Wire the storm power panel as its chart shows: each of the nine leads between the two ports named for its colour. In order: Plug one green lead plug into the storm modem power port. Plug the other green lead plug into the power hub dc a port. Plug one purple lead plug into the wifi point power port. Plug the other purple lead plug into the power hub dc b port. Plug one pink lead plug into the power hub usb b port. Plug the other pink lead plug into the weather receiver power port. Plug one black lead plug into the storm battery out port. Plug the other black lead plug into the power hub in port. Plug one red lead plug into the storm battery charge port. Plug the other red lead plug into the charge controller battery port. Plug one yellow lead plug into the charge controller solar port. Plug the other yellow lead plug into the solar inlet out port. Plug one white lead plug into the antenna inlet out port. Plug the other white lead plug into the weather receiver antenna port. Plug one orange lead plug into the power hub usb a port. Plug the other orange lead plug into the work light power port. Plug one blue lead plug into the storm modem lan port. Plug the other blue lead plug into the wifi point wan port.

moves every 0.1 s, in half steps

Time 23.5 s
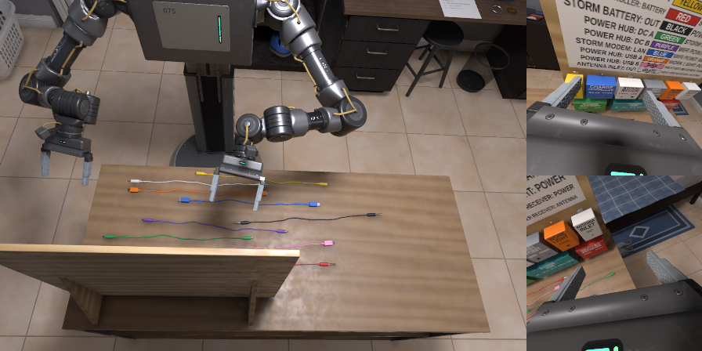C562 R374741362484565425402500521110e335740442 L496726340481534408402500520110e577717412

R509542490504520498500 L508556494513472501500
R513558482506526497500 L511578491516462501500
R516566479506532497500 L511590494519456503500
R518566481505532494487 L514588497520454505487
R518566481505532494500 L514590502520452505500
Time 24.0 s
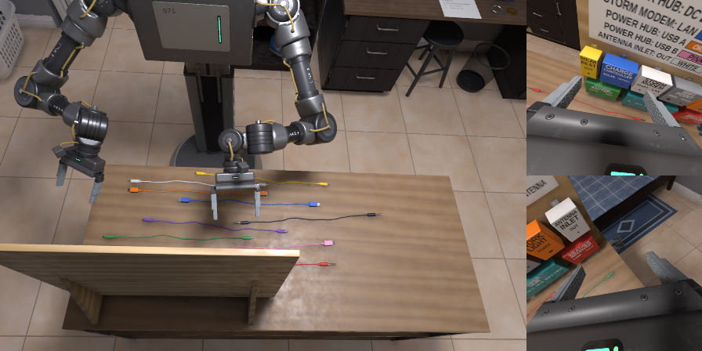C562 R377757358467568435411501546110e337737435 L499747338512549414401497485110e559737414

R519564482507532495470 L513586504517454505468
R518564481507532495500 L509588505517454508500
R516564479507530493466 L509586505517454508467
R516568479507532493500 L509586505516454509500
R515566481505532494476 L507582507515454511476
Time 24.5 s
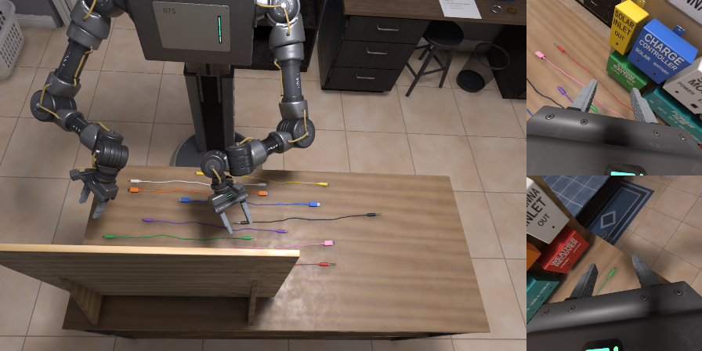C562 R382775352453574452429501571062e351741427 L502770339541563434417496444059e543744414

R515564481505530494500 L508582510513454512500
R515564481505530494483 L506580511513454512482
R515564481504530493500 L506578511512454514500
R513564482504530493500 L503574511510456512500
R511564485504530493500 L503574514510456512500
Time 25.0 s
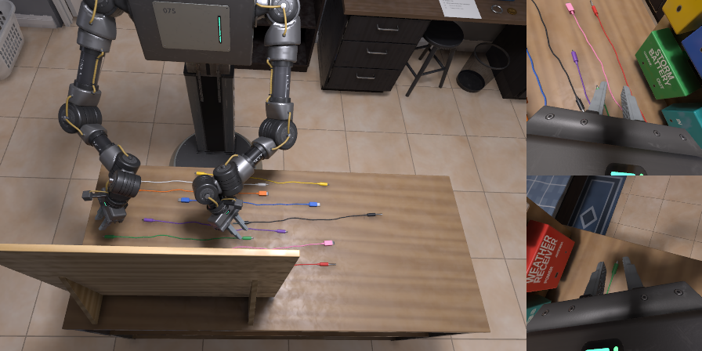C562 R385793347446579470453501588031e370749422 L504792342556575465449497414027e529746414

R509560487503528494500 L501568514508456512500
R508552488503524494500 L499558513506462511500
R507542493503518497500 L499542510506470508500e458482489
R503530497501512499500 L499528507503480506500
R501516499500506497500 L497516506502488504500
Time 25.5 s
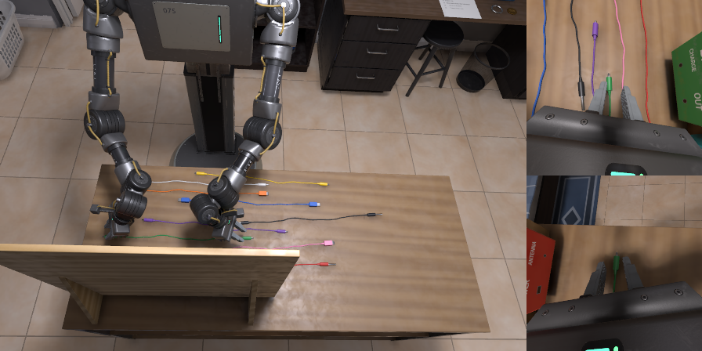C562 R387806344444582484472500596031e388751420 L505805344557581487478500402027e517743412

R500506500499504499500
hold
R500498500500500500500
hold
R500502500 L503502500
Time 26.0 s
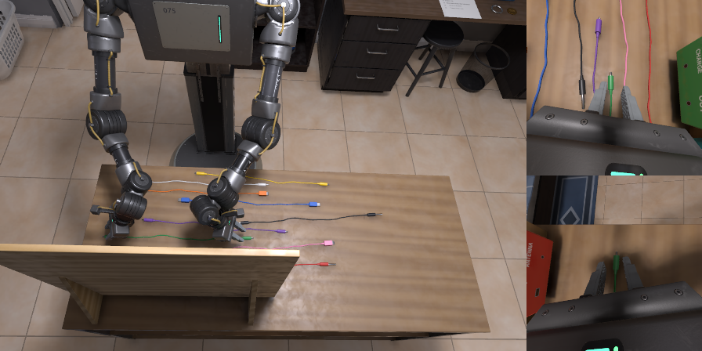C562 R387807344445582485474500597031e389751420 L504807345556582489482500402027e516743412

R497508500 L507508501500504500500
R496516499 L513516501500506500500
R491522498 L520524502500510500500
R490528499 L523528502500510500500
R493526499 L514528502500508500500
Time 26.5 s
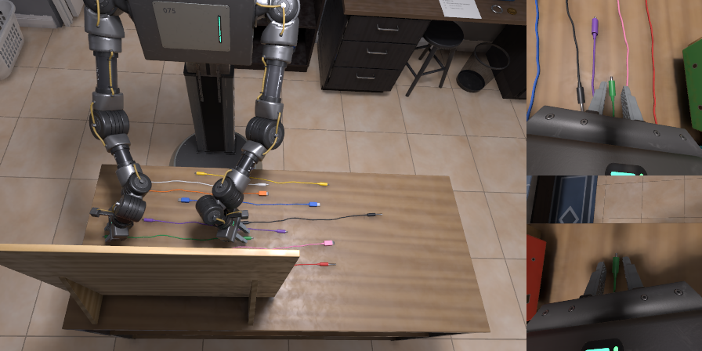C562 R385812344445582485474500597031e391752421 L508812345556582486476500403027e520745414

R500522500 L506522500
R500516500 L500516500
R500514500 L499512499
R500510500 L500510500
L500506500
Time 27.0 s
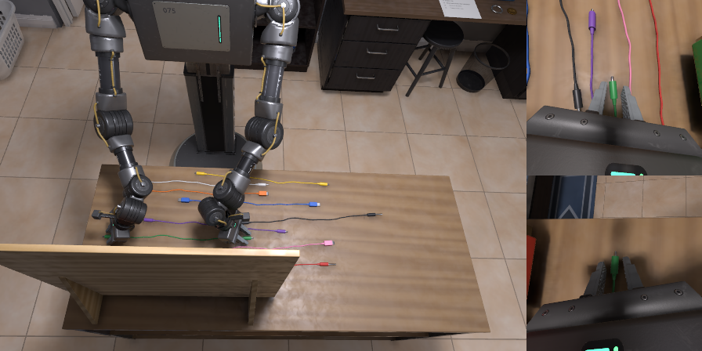C562 R385816344445582485474500597031e394752421 L509816345556582485474500403027e519745414

R500504500
hold
hold
R500504500500500500469 L499504501500500500473
hold
hold
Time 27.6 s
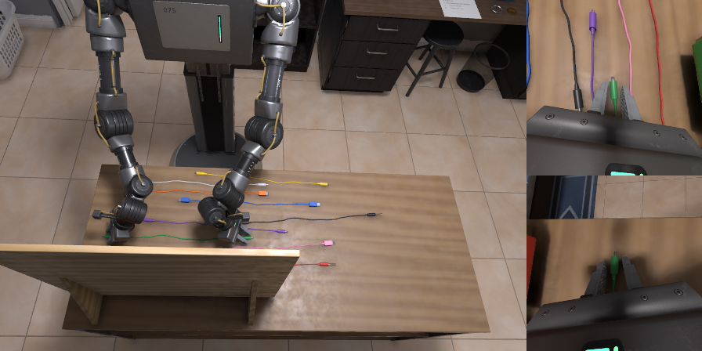C562 R385816344444582485474500597029e394752421 L509816345556581485474500403023e518745414

hold
hold
L500504497
hold
hold
R500484497 L501492496
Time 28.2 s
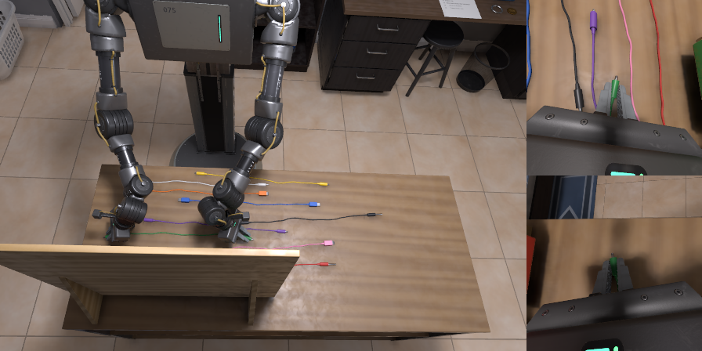C562 R385816344444582485474500597012e394752421 L509816346556582485474500403012e518745414

R501460496499496499500 L501474496499504499500
R503422497499490499500 L501446499495510493500
R507396501499484501500 L500424506492518490500
R513384501496472504500 L498410509490530488500
R519390503495464506500 L495406509488540486500
